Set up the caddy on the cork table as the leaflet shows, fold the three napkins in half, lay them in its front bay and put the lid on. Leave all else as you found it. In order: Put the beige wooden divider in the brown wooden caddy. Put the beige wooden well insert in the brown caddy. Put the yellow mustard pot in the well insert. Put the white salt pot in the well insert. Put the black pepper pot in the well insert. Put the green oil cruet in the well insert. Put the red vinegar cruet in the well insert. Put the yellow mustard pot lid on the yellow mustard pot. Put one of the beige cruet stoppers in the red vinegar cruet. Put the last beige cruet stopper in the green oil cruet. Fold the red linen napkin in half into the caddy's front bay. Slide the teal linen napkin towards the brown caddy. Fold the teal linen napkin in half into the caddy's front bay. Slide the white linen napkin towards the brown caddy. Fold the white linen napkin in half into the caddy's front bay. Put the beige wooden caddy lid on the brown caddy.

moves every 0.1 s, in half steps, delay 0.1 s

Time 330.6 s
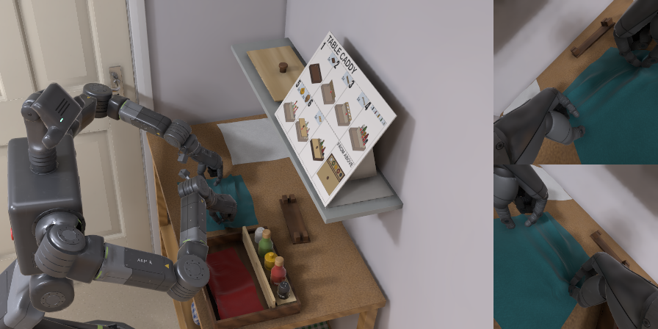C541 R484867610498600503586500550000t516539623i517553623m507545563r490543556l478542551e464827516 L475867654500600496400500496009t515472625i515439625m507456574r490460566l478461560e379808688

Li500505500
hold
Li501506500
L496506498i501507499
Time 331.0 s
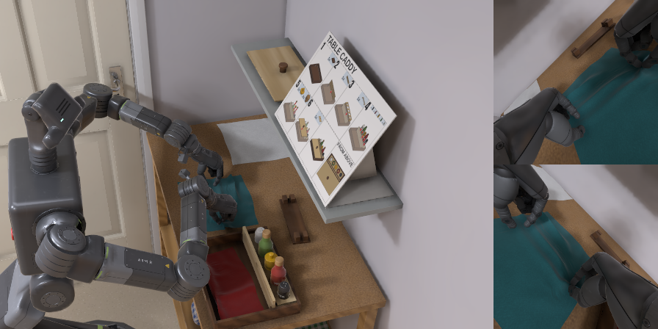C541 R484867610498600503586500550000t516538623i517553623m507545563r490543556l478542551e464827516 L475866654501600496400501496007t515471624i516442626m507456574r490460566l478461560e379808688

hold
Lt501494499i502508497m500500499r500500499
Lt501489497i502513495m500500497r500500497l501500498
Lt502486496i503516493
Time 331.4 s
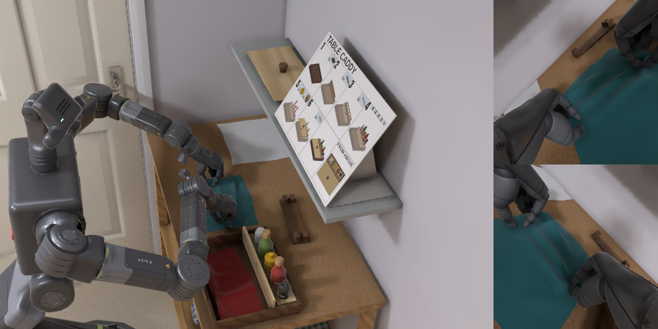C541 R484867610498600503586500550000t516538623i517553623m507545563r490543556l478542551e464827516 L475867654501600496400501496000t515466623i517449624m507456573r490460565l479461559e379808688

Lt501490497i502511495m500500497r500500497l501499497
Li501507497m500500497r500500497l501500497
L499502498m500500497r500500497l501500497
R499498498 L499498498t499501502i499496503m500500504r500500504l500500503
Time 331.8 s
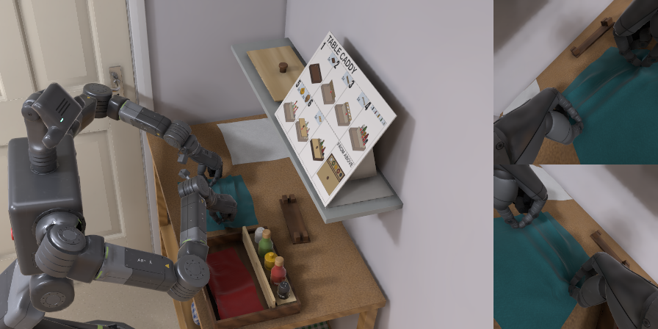C541 R484867610498600503586500550000t516539623i517553623m507545563r490543556l478542551e464827516 L474867654500600496400500496000t515463622i518453623m507456569r490460561l480461555e379808688

Lt499500502i499497502
Lt500499502i500499501
Lt500496501i500502500
Lt500495500
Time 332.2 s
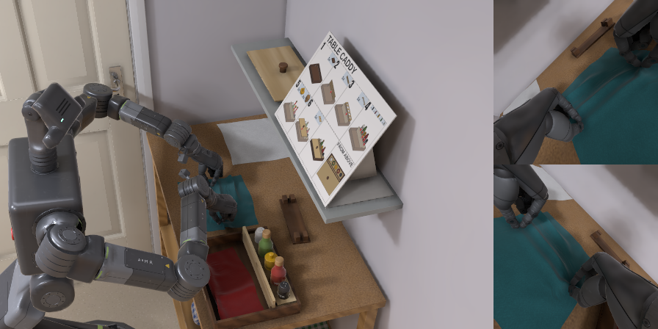C541 R484867610498600503586500550000t516539623i517553623m507545563r490543556l478542551e464827516 L475867654500600496400500496000t515463625i517450625m507456574r490460566l479461559e379808688

L499500498t500501499i499492500
L499492498t500508499i498486501
L499484498t500516499i498481500
L502478499t500516499i499483500
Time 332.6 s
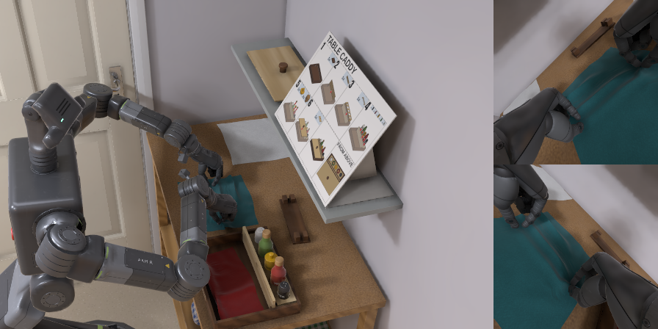C541 R484867610498600503586500550000t516539623i517553623m507545563r490543556l478542551e464827516 L475866654500600496400500496008t515470624i515438626m507456574r490460566l479461559e379807688

L502480499501500497500t500509500
L503484498
L504488500501500497500i500499500
L506492501501500497500
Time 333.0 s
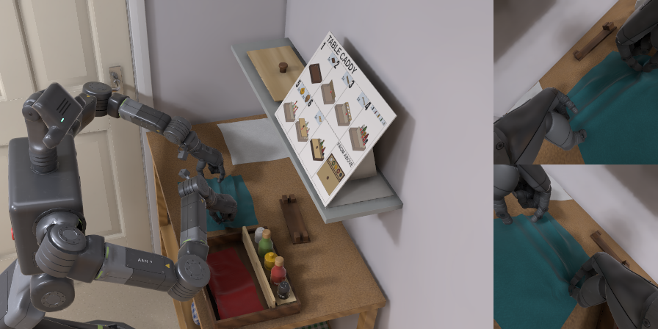C541 R484867610498600503586500550000t516539623i517553623m507545563r490543556l478542551e464827516 L475863654501600497400501496022t515479624i515428625m507456574r490460566l479461559e379807688

L507494500500500496500t500499500
L506498499500500496500
L506500499
L504502500501500497500
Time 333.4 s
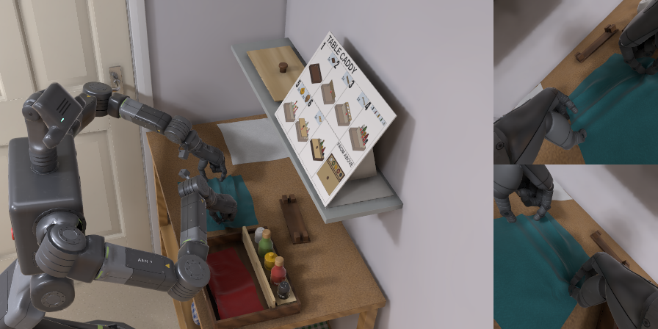C541 R484867610498600503586500550000t516539623i517553623m507545563r490543556l478542551e464827516 L477863655504600496400504496021t515478624i515428625m507456574r490460566l479461559e379807688

L504504500
L502508499501500497500
L501510497
L499512498
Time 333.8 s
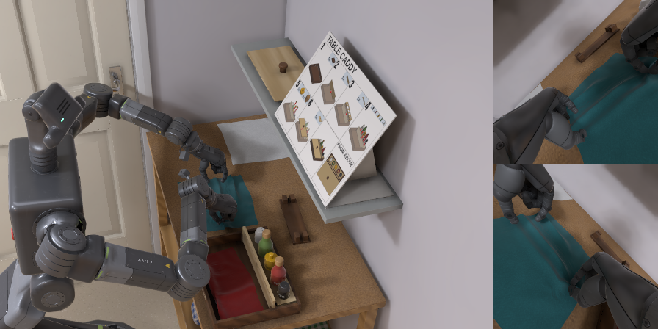C541 R484867610498600503586500550000t516539623i517553623m507545563r490543556l478542551e464827516 L478864655505600497400505496021t515478624i515428625m507456574r490460566l479461559e379808688

L499510498
L499508498
hold
L499500498
